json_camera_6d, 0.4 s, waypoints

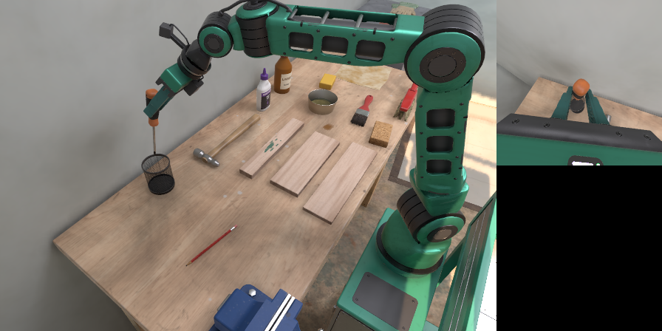R -239 -147 814, -65 42 63, 37 -55 75, 32. Camera 751, 0 -71 -71
{"arm": {"position": [-0.239, -0.147, 0.814], "rotation": [-0.662, -0.723, -0.198, 0.372, -0.546, 0.751], "gripper": 0.032}}

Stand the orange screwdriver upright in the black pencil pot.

{"arm": {"position": [-0.242, -0.120, 0.838], "rotation": [-0.653, -0.732, -0.195, 0.379, -0.539, 0.752], "gripper": 0.023}}
